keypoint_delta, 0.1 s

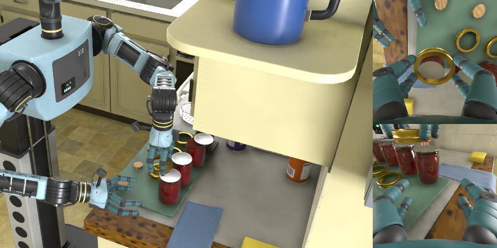R -94 979 1056, 95 23 23, 23 1 -97, 87, tips 19 -52 131, 19 52 131, -19 52 132, -19 -52 132. L -18 894 1118, 0 100 1, 21 -1 98, 60, tips 19 37 131, 19 -39 131, -19 -40 131, -19 37 131. Base. Camera 1041, 4 56 83, 100 -7 0

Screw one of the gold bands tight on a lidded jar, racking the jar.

R537508552522497465492496470t500500500i500500500m500500500r500500500 L536500491484499486521499513t500494499i500512499m500513499r500488498 B500500500
